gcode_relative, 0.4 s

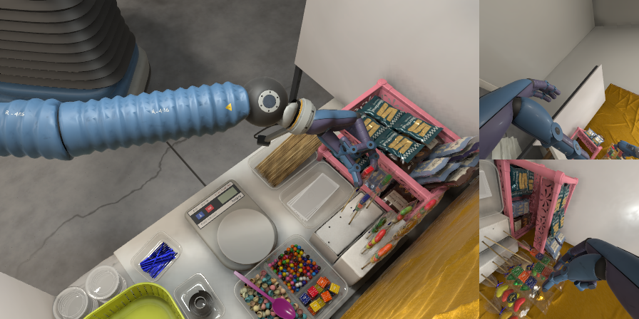R 958 -618 267, 64 -65 -41, 71 71 -2, 16, tips 17 19 145, 14 63 142, 7 37 74, -8 29 61. L 562 22 245, 57 -80 17, -75 -59 -29, 116, tips 15 27 139, 23 -111 142, 6 -111 142, -11 -111 137. Camera 747 -970 866, -3 51 -86, 100 9 1

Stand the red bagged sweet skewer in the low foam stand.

T1 G91 G1 X2.1 Y-0.6 Z-4.9 A-0.2 B0.2 C0.0 S1.1
